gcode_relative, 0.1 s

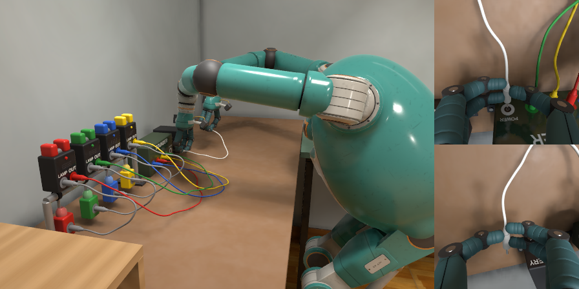R 546 -191 79, 16 -4 -99, 29 96 1, 3, tips 0 -12 129, 12 6 131, -12 10 130. L 595 -18 37, 10 8 -99, 5 99 9, 3, tips 0 11 129, 12 -8 130, -12 -9 131. Base. Camera 158 1069 414, 26 -92 -29, -96 -27 0

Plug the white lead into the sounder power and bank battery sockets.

T1 G91 G1 X0.0 Y0.0 Z0.0 A0.0 B0.0 C0.0 S0.0
T2 G91 G1 X2.1 Y0.0 Z-0.2 A0.0 B0.0 C0.0 S0.0
